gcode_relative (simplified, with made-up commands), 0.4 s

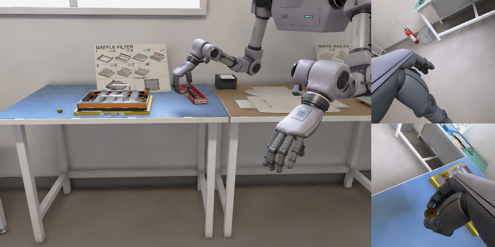R 423 -337 873, 0 -1 -100, 99 -14 0, 17, tips 15 30 124, 22 62 126, 5 62 126, -12 56 122, -30 57 109. L 594 425 885, 0 0 -100, -100 0 0, 96, tips 15 12 123, 26 -105 124, 5 -106 125, -16 -106 122, -40 -102 103. Base. Camera 1176 866 1225, -51 -79 -34, -84 54 1

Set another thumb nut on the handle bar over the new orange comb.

T1 G91 G1 X30.6 Y-11.0 Z14.5 A0.1 B0.1 C15.1 S2.5
